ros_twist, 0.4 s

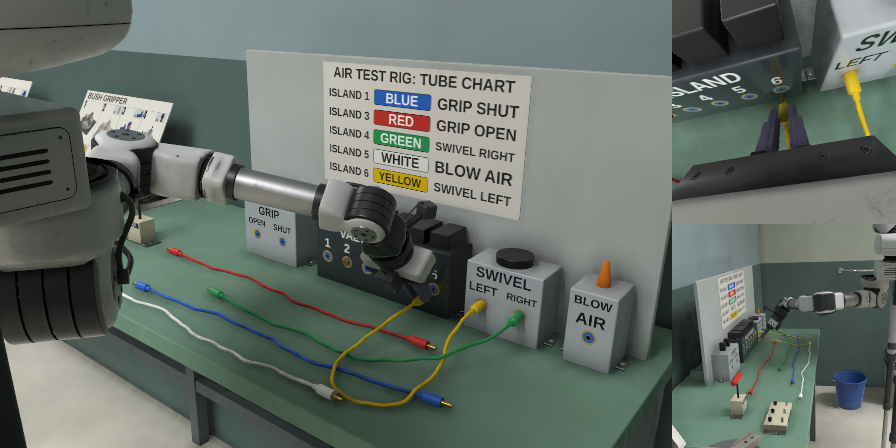R 824 7 59, 63 5 -78, 7 -100 -2, 14. Base. Camera 16 -583 521, 68 66 -33, 69 -72 -1

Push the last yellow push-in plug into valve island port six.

twist: {linear: {x: 0.023, y: 0.000, z: -0.001}, angular: {x: 0.00, y: 0.00, z: 0.00}}
gripper: {position: 0.000}
cmd_vel: {linear: {x: 0.000, y: 0.000}, angular: {z: 0.000}}
